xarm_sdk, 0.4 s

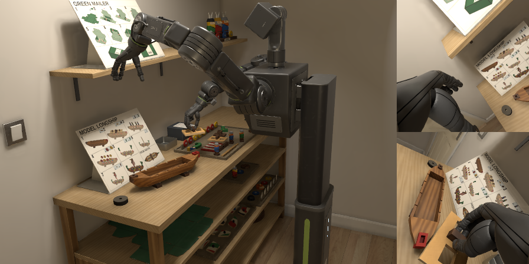R 506 -160 1031, 0 -1 -100, 72 69 -1, 7, tips 13 29 104, 20 49 105, 5 49 105, -8 36 47, -18 35 43. L 475 314 1354, 0 0 -100, -100 0 0, 81, tips 13 10 103, 18 -89 104, 3 -90 105, -11 -90 102, -24 -88 86. Base. Camera -377 1375 1574, 46 -83 -30, -88 -47 -4
right.set_servo_cartesian([505.7, -159.8, 1031.5, -179.5, 0.5, 133.5])
right.set_gripper_position(74)
right.move_thumb(13.0, 29.2, 104.3)
right.move_index(20.5, 48.6, 105.4)
right.move_middle(5.3, 49.0, 105.1)
right.move_ring(-8.1, 35.5, 47.2)
right.move_little(-18.2, 34.7, 42.9)
left.set_servo_cartesian([474.7, 313.6, 1353.7, 179.9, 0.1, -90.0])
left.set_gripper_position(850)
left.move_thumb(12.7, 10.4, 103.3)
left.move_index(17.7, -89.0, 104.3)
left.move_middle(3.3, -89.5, 105.2)
left.move_ring(-10.6, -90.1, 102.1)
left.move_little(-23.6, -87.9, 85.7)
base.move(0.0, 0.0, 0.0)

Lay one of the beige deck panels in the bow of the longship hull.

right.set_servo_cartesian([515.1, -41.7, 981.8, -179.7, 0.3, 158.7])
right.set_gripper_position(0)
right.move_thumb(14.8, 44.8, 98.7)
right.move_index(18.6, 39.8, 102.3)
right.move_middle(4.7, 41.0, 101.3)
right.move_ring(-8.2, 34.8, 47.7)
right.move_little(-18.0, 34.7, 42.8)
left.set_servo_cartesian([474.9, 314.7, 1353.4, 179.9, 0.0, -90.0])
